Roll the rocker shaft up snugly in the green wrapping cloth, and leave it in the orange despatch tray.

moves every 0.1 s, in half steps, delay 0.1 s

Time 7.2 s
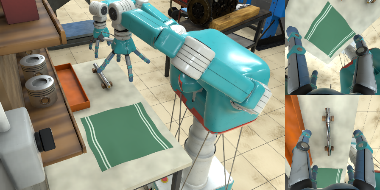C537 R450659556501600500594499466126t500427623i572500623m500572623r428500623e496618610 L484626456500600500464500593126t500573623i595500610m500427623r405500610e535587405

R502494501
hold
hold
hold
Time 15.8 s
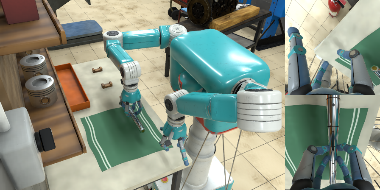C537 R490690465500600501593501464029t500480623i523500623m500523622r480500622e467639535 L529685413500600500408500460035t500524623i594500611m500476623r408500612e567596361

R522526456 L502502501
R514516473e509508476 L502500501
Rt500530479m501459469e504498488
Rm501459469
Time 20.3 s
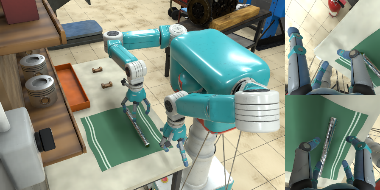C537 R495688468500600500599500490103t500441627i568500623m500558627r432500624e467638534 L529686413500600500408500460035t500524623i594500611m500476623r408500612e566596361

Rt500486497i524500489
Rt500493498i512500491r486500490
Rt500497499i506500495r491500493
Ri503500497r495500496
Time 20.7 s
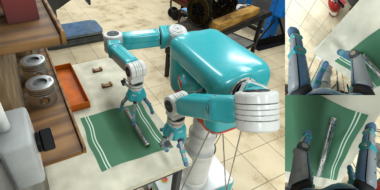C537 R495688468500600500599500490126t500427624i593500612m500572623r407500610e467638534 L529686413500600500408500460035t500524623i594500611m500476623r408500612e566596361

R504498508500494500500t500509500i503500497m500492500r497500498 L498498509
R504500521500486500500t500512500i502500498m500488500 L493500525
R504500534500478500500t500510499m500489499 L487504538
R506500541500472500500t500508499m500490499 L483506546
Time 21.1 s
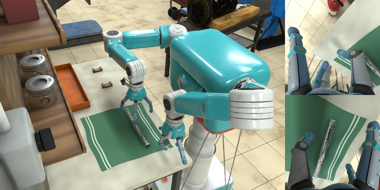C537 R495689470500600500600500497112t500437624i596500609m500563624r403500608e467638536 L528686416500600500408500460035t500524623i594500611m500476623r408500612e563596363

R508500545500468500500t500506500m500489500 L481506549
R508500545500468500500t500505500m500488500 L481504552
R506502543500468500500t500505500m500487500 L481504552
R506502543500468500500t500507500m500488500 L483506550e453496545
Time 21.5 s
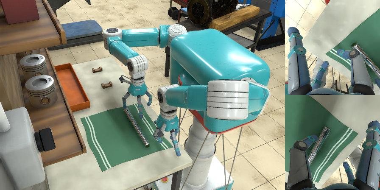C537 R496689481500600500597500524089t500446623i596500609m500548623r404500608e466639546 L523688428500600500408500460035t500524623i594500611m500476623r408500612e549596373

R506500541500472500500t500508500m500488500 L483504546
R506500533500478500500t500508500m500488500 L485502537
R505502522501484498500t500508500m500488500 L491504524
R502502510t500507500m500488500 L497504510
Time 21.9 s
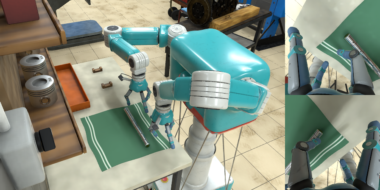C537 R497690488500600500591500541065t500455623i596500609m500534623r404500608e465639553 L520690436500600500408500460035t500524623i594500611m500476623r408500612e542596380

R502504501t500511500m500495500 L500504503
R501506498t500512500m500495500 L503504500
R500506500t500513500m500496500 L503506500
R502506501t500504499m500495499 L502506501
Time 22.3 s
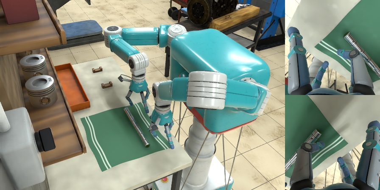C537 R497692488500600500591500541047t500467624i596500609m500527623r404500608e465640553 L520691437500600500408500460035t500524623i594500611m500476623r408500612e541597381

R502504501t500513495i497500503m500479491r502500502 L502506501
R503504500t500503499i501500500m500497499r501500500 L501504498
R503506500t500512496i497500502m500487494r502500501 L501504498
R502506501t500498502i501500499m500509504r499500499 L502506501
